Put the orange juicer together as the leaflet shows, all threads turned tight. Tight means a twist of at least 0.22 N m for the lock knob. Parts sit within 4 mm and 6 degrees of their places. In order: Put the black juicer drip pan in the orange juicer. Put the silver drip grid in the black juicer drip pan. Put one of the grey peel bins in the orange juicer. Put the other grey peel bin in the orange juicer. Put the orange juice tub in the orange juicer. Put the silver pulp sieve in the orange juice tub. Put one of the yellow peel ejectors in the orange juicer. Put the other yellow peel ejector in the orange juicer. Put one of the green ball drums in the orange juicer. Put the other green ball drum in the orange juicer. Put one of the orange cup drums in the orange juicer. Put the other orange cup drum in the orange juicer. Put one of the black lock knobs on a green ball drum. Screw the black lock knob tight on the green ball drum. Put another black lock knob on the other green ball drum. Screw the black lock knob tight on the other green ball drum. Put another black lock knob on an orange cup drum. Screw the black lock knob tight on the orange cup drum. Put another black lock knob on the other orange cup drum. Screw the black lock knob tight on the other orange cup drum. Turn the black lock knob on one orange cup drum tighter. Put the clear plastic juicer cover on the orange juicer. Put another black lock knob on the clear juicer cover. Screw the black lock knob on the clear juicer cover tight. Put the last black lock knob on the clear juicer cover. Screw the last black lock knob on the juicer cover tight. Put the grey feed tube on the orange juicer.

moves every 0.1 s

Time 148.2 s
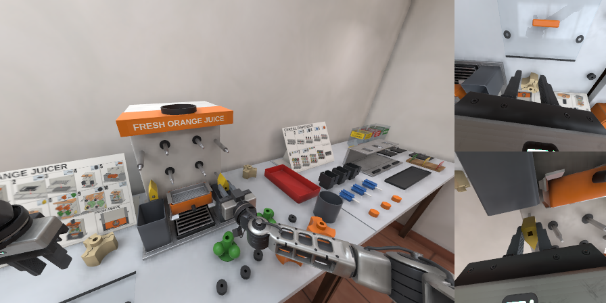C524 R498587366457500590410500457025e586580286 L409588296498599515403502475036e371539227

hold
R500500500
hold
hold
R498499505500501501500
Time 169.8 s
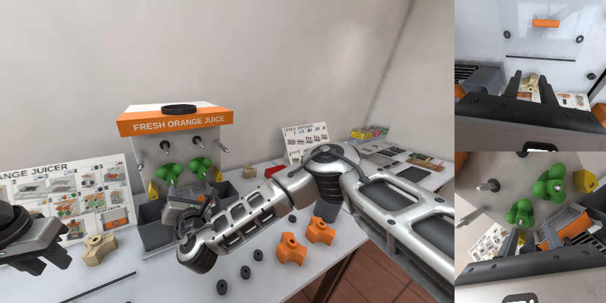C524 R464575344458509591580551532050e548534308 L409588296498599515403502475036e371539227

R551517492479500490500
R553519495477500489500
R553520495476500489500e551475491
R554519494476501489500e547473486
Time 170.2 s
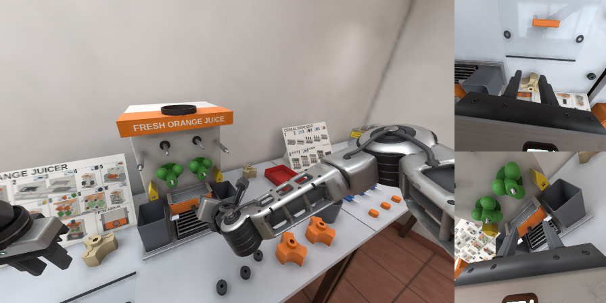C524 R489584341463548580588545514050e570526307 L409588296498599515403502475036e371539227

R554518493476501489500e544475483
R554518492476500489500e539477480
R554517493477500489500e534478479
R554518492477500489500e535490479
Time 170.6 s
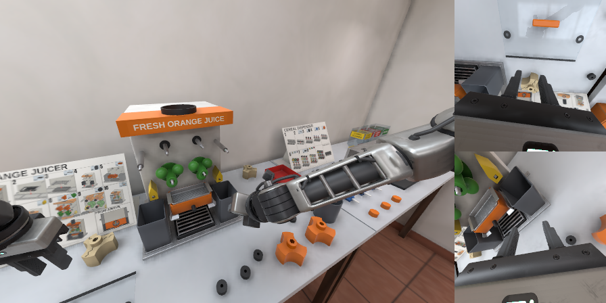C524 R512591338473577558595532501050e588515299 L409588296498599515403502475036e371539227

R554516492476501489500e537505480
R554516491476501489500e534514482
R554516490476500489500e526511484
R554516489476499489500e518504487
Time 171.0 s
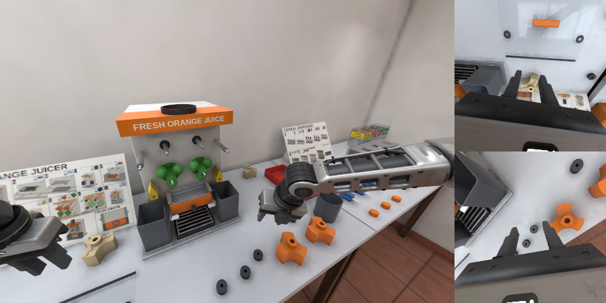C524 R535598334487595528598515492050e602519290 L409588296498599515403502475036e371539227

R551516490477499490500e514510491
R547518491479500491500e509515496
R536521493484500493500e504514500
R519522496492499495500
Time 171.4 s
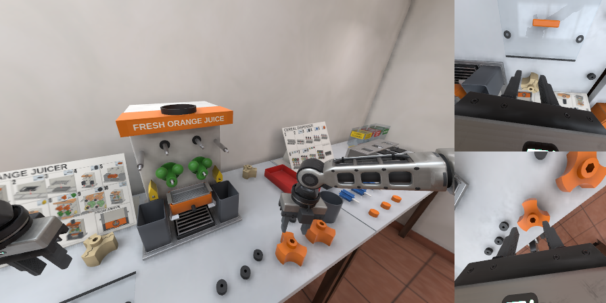C524 R553606331498600502600502490050e606524288 L409588296498599515403502475036e371539227

R507519498497499497500
R502511500499500499500
hold
hold
hold
